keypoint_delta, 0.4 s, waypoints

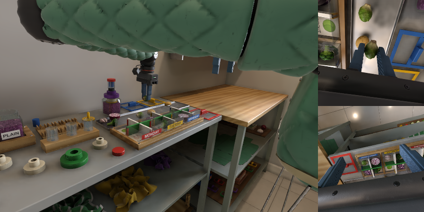R 240 54 688, 0 100 0, -69 0 -73, 110. L -50 227 894, 0 100 0, -67 0 74, 26. Base. Camera 1164, 2 29 96, 100 -6 0

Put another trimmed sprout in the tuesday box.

R500501500500500499500500499 L575506417502500491501499502 B500500500
